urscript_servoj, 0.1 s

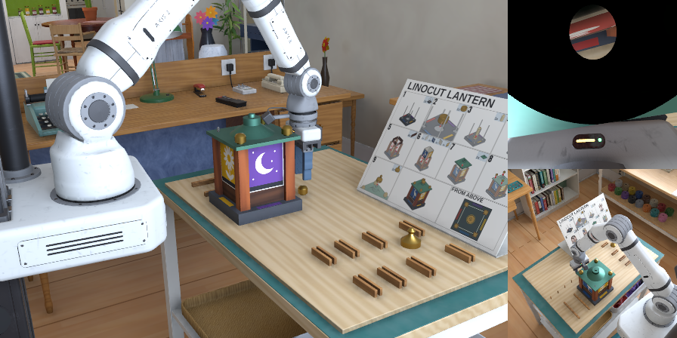R joints -16 43 105 0 32 -160, 565 148 887, -1 0 -100, 6 100 -1, 41. Torso joints 572. Base. Camera -30 -1060 1368, 34 88 -33, 93 -37 -3
servoj([-0.2865, 0.7569, 1.8356, -0.0055, 0.5560, -2.7946])
rq_move(160)
set_torso([0.572])
set_base([0.000, 0.000, 0.0000])

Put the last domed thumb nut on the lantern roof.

servoj([-0.2861, 0.7744, 1.8355, -0.0059, 0.5356, -2.7940])
rq_move(159)
